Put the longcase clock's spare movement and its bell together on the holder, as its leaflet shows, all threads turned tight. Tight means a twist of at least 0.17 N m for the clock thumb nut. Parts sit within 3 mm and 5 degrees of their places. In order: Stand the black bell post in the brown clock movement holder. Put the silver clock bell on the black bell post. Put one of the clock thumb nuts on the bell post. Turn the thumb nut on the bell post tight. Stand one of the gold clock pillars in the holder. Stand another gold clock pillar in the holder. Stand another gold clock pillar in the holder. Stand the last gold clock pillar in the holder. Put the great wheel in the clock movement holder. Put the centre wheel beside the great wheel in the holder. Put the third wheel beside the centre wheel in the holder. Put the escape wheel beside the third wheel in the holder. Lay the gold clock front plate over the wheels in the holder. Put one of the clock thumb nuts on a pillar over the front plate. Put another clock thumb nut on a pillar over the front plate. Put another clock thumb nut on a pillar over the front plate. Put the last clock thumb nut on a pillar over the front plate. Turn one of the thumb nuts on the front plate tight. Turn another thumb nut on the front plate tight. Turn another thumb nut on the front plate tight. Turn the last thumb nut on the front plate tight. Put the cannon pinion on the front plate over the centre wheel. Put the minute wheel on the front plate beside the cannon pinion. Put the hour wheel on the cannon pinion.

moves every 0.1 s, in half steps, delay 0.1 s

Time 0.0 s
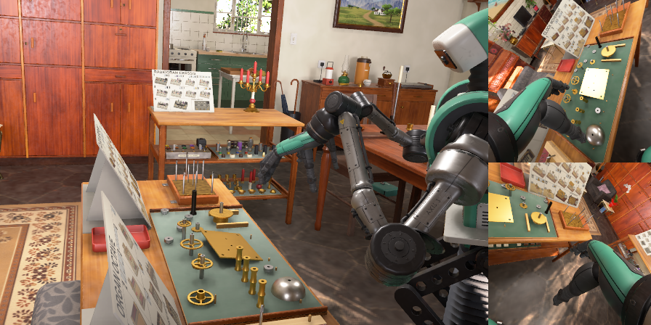C516 R567598609501600500409500541096t515488623i521606624m504606625r487607622l472604602e654585640 L535585515500600500591500459096t515512623i521394624m504394625r487393622l472396602e575592443

hold
R500488500 L500490500e492490496
R500472500 L500474500e480472492
R500452500 L500468500e475464489
R502436499 L500474500e480470492
R502434499e465476507 L500484500e487482494
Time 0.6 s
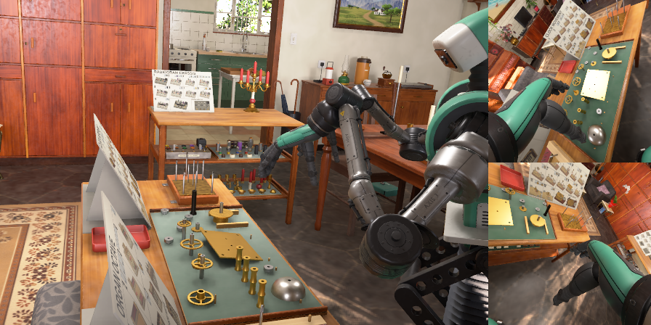C516 R567589609501600501409500541096t515488623i521606624m504606625r487607622l472604602e650583641 L535580515500600500591500459096t515512623i521394624m504394625r487393622l472396602e571587442

R500444500e473464515
R500460500e484464516
R500472500e494470513
R500484500e498482507 L502498499
hold
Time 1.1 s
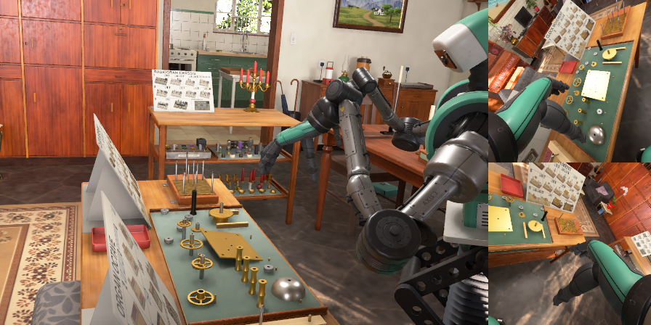C516 R567579609501600501409500541096t515488623i521606624m504606625r487607622l472604602e646576643 L535579515500600500591500459096t515512623i521394624m504394625r487393622l472396602e571585441

hold
R500500500
hold
B501498501
B504494504
B507487508
B511480512
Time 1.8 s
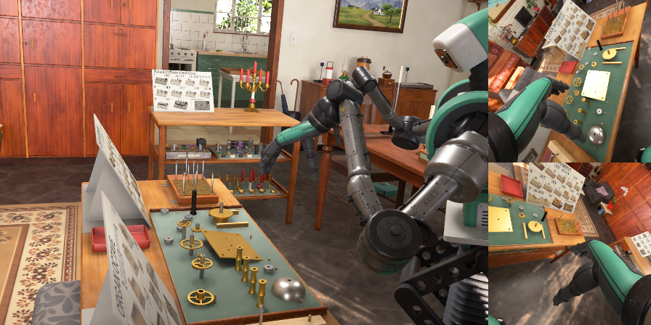C516 R567579610501600501409500541096t515488623i521606624m504606625r487607622l472604602e645575645 L535579515500600500591500459096t515512623i521394624m504394625r487393622l472396602e571585442

B515474515
B520468519
B523463523
B526457527
B529453529
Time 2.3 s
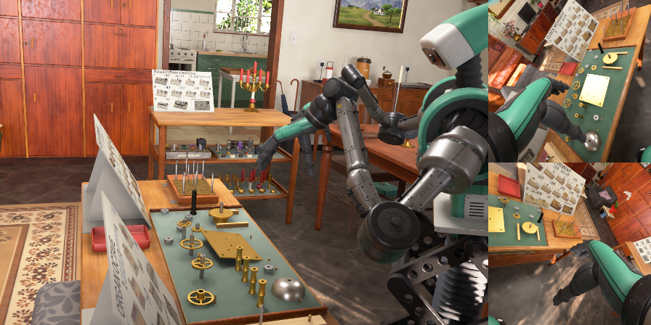C516 R559579621501600501406500535096t515488623i521606624m504606625r487607622l472604602e636575660 L533579525500600500594500465096t515512623i521394624m504394625r487393622l472396602e574585454

B532448532
L499500504 B534445534
B536441536
B537439537
B539437538
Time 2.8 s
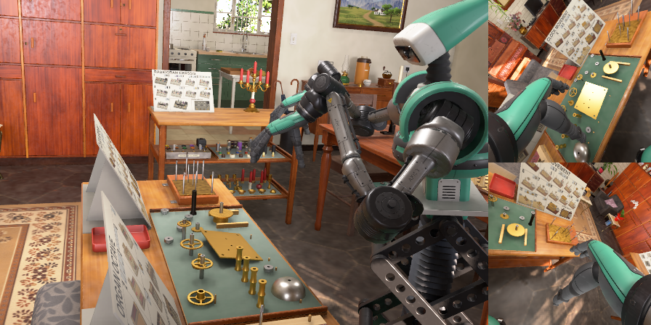C516 R542579643501600501403500523096t515488623i521606624m504606625r487607622l472604602e610575695 L528579545500600500597500478096t515512623i521394624m504394625r487393622l472396602e578585482

B540436539
B540436540
B539436540
B539437538
B538439537
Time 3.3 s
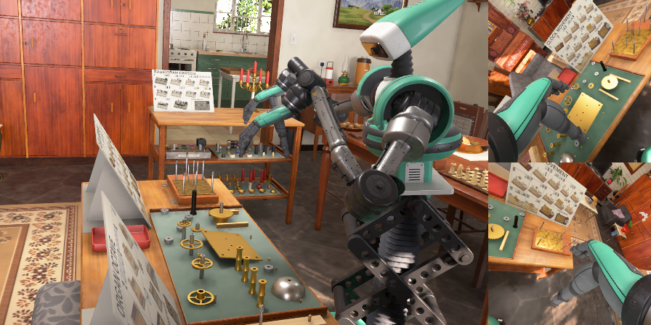C516 R521579663501600501401501510096t515488623i521606624m504606625r487607622l472604602e586575720 L521579563500600500600500490096t515512623i521394624m504394625r487393622l472396602e579585504

B536442536
B534444535
B532448532
B529452529
B526457526
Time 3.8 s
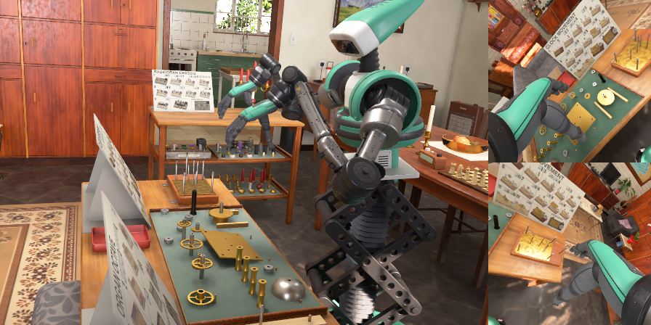C516 R497579681501600501400501496096t515488623i521606624m504606625r487607622l472604602e550575748 L510579582500600500600500504096t515512623i521394624m504394625r487393622l472396602e575585534

B523462523
B519468520
B515474516
B512480512
B508486508
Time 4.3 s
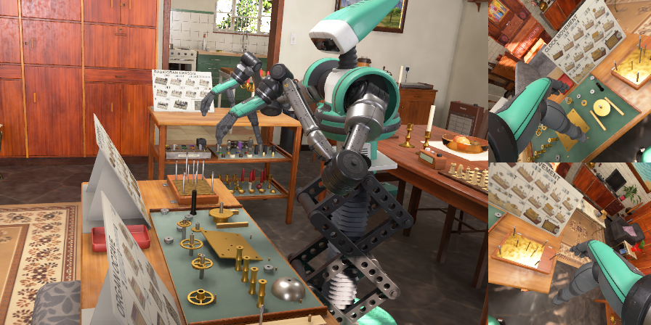C516 R483579689501600501401501489096t515488623i521606624m504606625r487607622l472604602e533575759 L503579592500600500599500511096t515512623i521394624m504394625r487393622l472396602e572585547

B504493504
hold
hold
hold
hold
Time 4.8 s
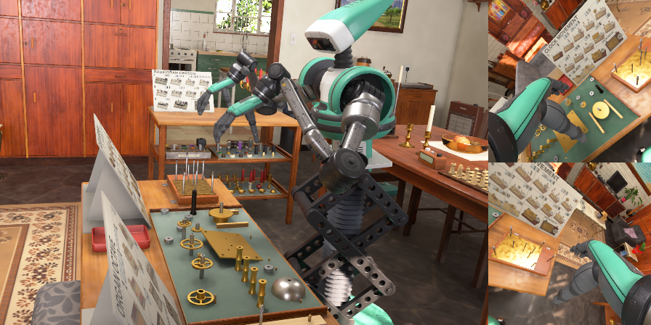C516 R481579690500600501401500488096t515488623i521606624m504606625r487607622l472604602e531575760 L502579593500600500599500512096t515512623i521394624m504394625r487393622l472396602e572585548

hold
hold
hold
hold
R500506500e499510496 L500506500
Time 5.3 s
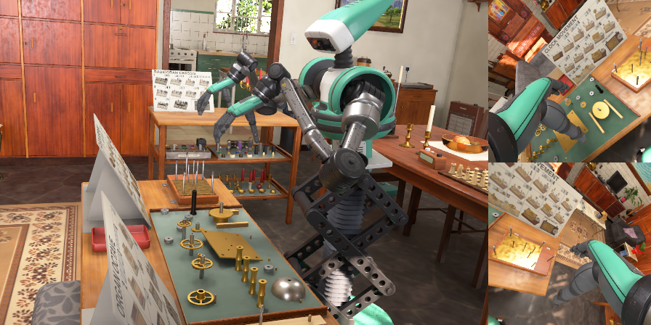C516 R481579690500600501401500488096t515488623i521606624m504606625r487607622l472604602e531575760 L502579593500600500599500512096t515512623i521394624m504394625r487393622l472396602e572585548

R498522501e496530493 L498520501e497518497
R498540501499500498500e491554490 L498538501499500498500e494536496
R497552499e490566489 L497552499e494548494
R497558499e491570492 L497558499e500552494
R500552500e489564493 L500552500e496550493
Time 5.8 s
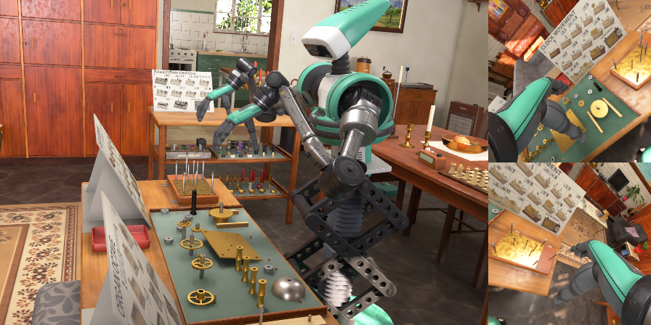C516 R481587690501600501401501488096t515488623i521606624m504606625r487607622l472604602e530585759 L502587593501600500599499512096t515512623i521394624m504394625r487393622l472396602e571592547

R503546501e485560492 L501544502e490548495
R502542499e482558491 L500542500e487548494
R500544500e482560491 L497546499501500497500e489544491
R500540500e480560490 L496552499501500496500e489544491
R502536499e477558489 L494560500501500496500e488550496
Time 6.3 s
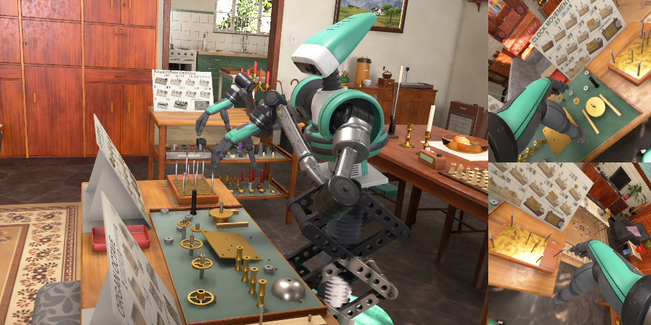C516 R481600690501600501401501488096t515488623i521606624m504606625r487607622l472604602e527602757 L502600593501600500599499512096t515512623i521394624m504394625r487393622l472396602e569604545

R503526501e472548490 L493554498501500496500e482552497
Re475526495 L496534499501500496500e483536499
R502498499501500502500
hold
R504500501
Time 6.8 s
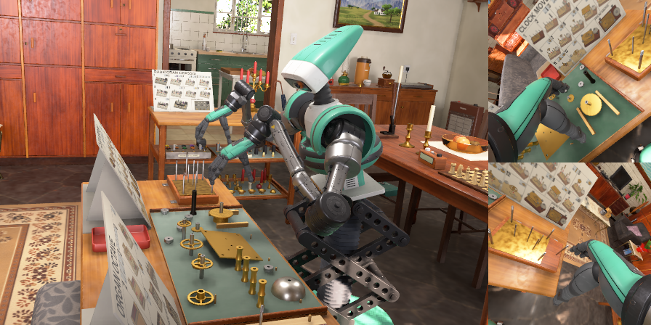C516 R481605690500600501401500488096t515488623i521606624m504606625r487607622l472604602e521611755 L500610592505600501599495512096t515512623i521394624m504394625r487393622l472396602e566614544

hold
hold
hold
Li501500500r500511501l500502501
Li502500500m501500500r500542494l502524507
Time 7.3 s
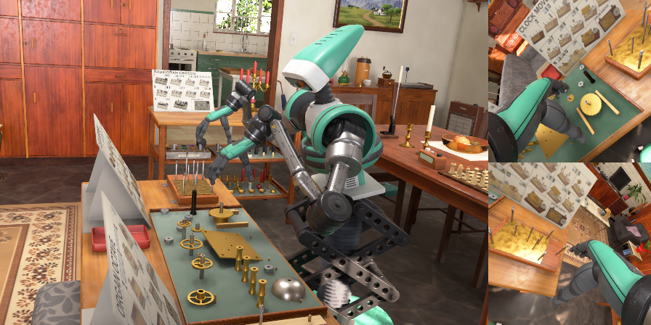C516 R481605690500600501401500488096t515488623i521606624m504606625r487607622l472604602e522611755 L500611593505600501599495512096t515512623i521394624m504394625r487393622l472396602e566614545

Li502500500m502500500r502563467l506554496
Lr503549448l507560468
Lr502521458l505537455
R500500500 Ll501510466
hold
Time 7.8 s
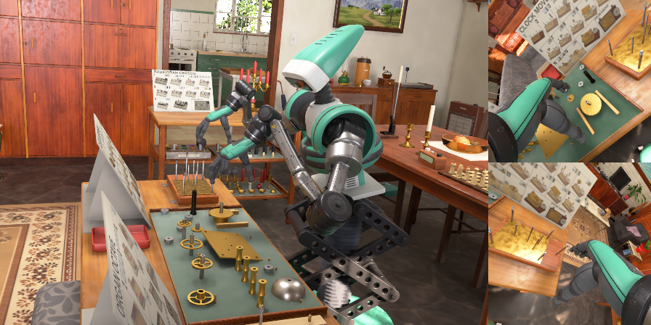C516 R481605690500600501401500488096t515488623i521606624m504606625r487607622l472604602e522611755 L501610593505600501599495512096t515512623i523394624m506394625r490460572l479463569e566614545

Lr500500498l500498495
Lr500500498l500499497
Ri501500500r500489501l500498501 Lr500500498l501500498
Ri502500500m501500500r500458494l502476507 Lr500500498
Ri502500500m502500500r502437467l506446496
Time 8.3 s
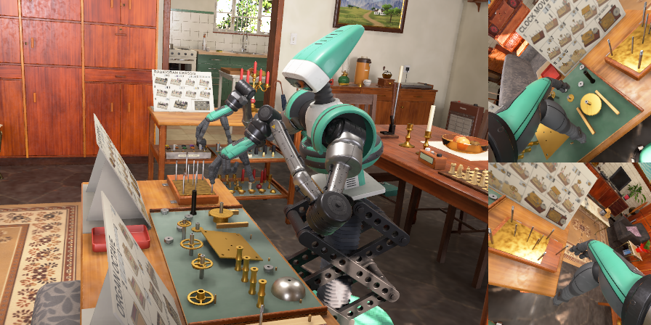C516 R481605690500600501401500488096t515488623i522605624m504606625r487598622l472602604e522611755 L501611593505600501599495512096t515512623i523394624m506394625r490461568l479461560e566614545

Rm502500500r503451448l507440468
Rr502479458l505463455 Lr500499499
Rl501490466
hold
Ri500498501r500501495l500501494 Li500502501
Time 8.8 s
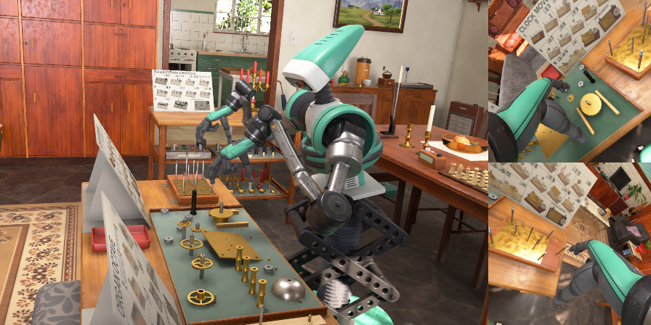C516 R481605690500600501401500488096t515488623i523606624m506606625r490539570l478538564e522611755 L501611593505600501599495512096t515512623i523394624m506394625r490460567l479461560e566614545

R494504506498496501500t500506501i500491501m500494500e513494519 L500488500t500494501i500509501m500506500e494488494
R483510514493490504500t500511501i500486501m500488500e531486544 L498472501500502500500t500489501i500514501m500512500e487470485
R470516525487482506500t500512501i501488500m500488500e556488562 L491468505500506500500t500488501i501512500m500512500e484460482
R463522533484474508500t500513500i501490500m500488500e572500560 L482476510501510502500t500487500i501510500m500512500e486462483
R456526538482472508500t500512500i500489500m500488500e575518543 L471490514501518502500t500488500i500511500m500512500e489468487
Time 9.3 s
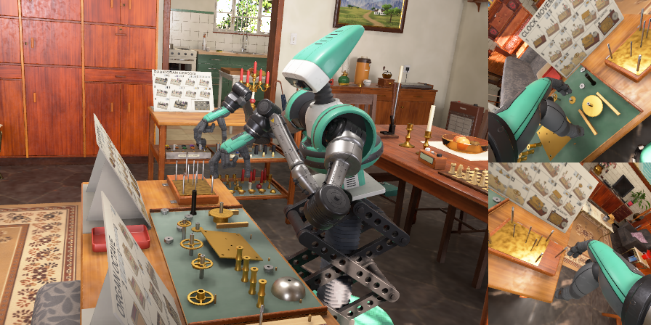C516 R477608693498600495402497479077t515500624i524590626m506594625r490540566l478539560e528609763 L499606593505600500599495510077t515500624i524410626m506406625r490460567l479461560e564609542

R454528540480472509500t500513500i500489500m500488500e569528526 L461502517501524502500t500487500i500511500m500512500e491476490
R454526540479472507500t500512500i500489500m500488500 L454512521501528504500t500488500i500511500m500512500e486490502
R454526540479472507500t500511500i500495500m500488500 L447518526501532504500t500489500i500512500m500512500e480506511
R452526541479472507500t500503500i500494500m500495500 L444524527501534504500t500490500i500506500m500510500
R452528539478472505500t500502500m500496500 L444528527501534504500t500498500i500505500m500505500
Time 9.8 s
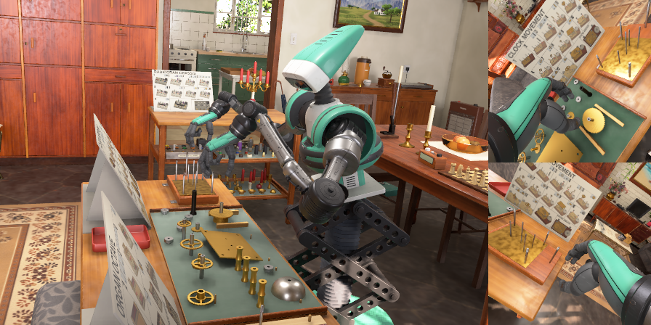C516 R465614702496597477412486455042t515518624i524576626m506575625r490540566l478539560e543614770 L488608598503600500599497486039t515481624i524428626m506426625r490460567l479461560e560605541

R451528537480472502500t500499500i500499500m500499500 L444532527501534504500t500497500i500502500m500503500
R453528536480472502500t500507499i499497499m500495499r500500499l500501499 L445534524501534504500t500499500i500503500
R453528536480472502500t500502500i500499500m500499500r500499500l500501500 L451538523501530504500t500491499i499505499m500505499r500500498l500499498
R453528536481472500500t500504500i500497500m500498500r500500499 L460538519501526504500t500498500i500501500m500501500r500500499l500499500
R456526533482474497500t500499500i500501500m500502500r500500501 L473536513501518504500i500498500
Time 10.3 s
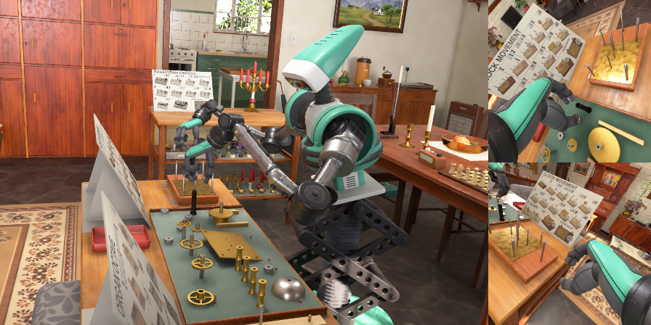C516 R453621711503591458426474438035t515522624i524571625m506571625r490540566l478539559e542619765 L474617604501600500591499458026t515474624i523433625m506432625r490460566l479461559e553609547

R463522527485476499500i500501500m500501500 L487532506r500500501l500500501
R473516519489482499500t500499500 L498520501
R481510513494488500500 L502508499
R490506508496494499500 L502502499500500500500
hold
